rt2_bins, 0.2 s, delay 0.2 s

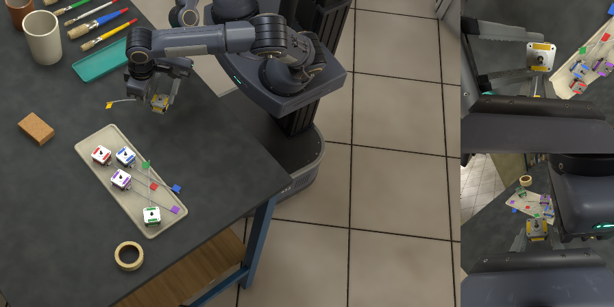R 491 134 993, 62 55 -56, 66 -75 0, 42. L 533 106 982, 0 0 -100, 74 67 0, 20. Camera 997 1078 2484, -33 -40 -85, -84 53 7

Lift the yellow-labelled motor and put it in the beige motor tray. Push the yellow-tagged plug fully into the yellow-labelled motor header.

0 128 128 128 128 128 128 182 134 123 151 128 128 128 209
